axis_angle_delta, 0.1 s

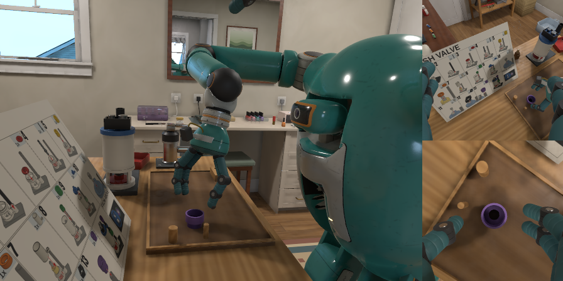R 407 23 81, 24 19 -95, 62 -79 0, 69, tips 0 -44 145, 12 43 146, -12 43 147. L 425 231 425, 70 -45 -56, -57 -82 -4, 126, tips 0 75 145, 12 -74 147, -12 -74 147. Base. Camera 495 589 333, -19 -95 -23, -98 18 5

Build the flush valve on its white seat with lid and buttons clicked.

right position: 0.0 0.0 0.0; rotation: -0.15 -0.11 -0.98 0.4; gripper: 7.0; thumb: 0.0 0.0 0.0; index: 0.0 0.0 0.0; middle: 0.0 0.0 0.0
left position: 0.0 0.0 0.0
base: 0.0 0.0 0.0
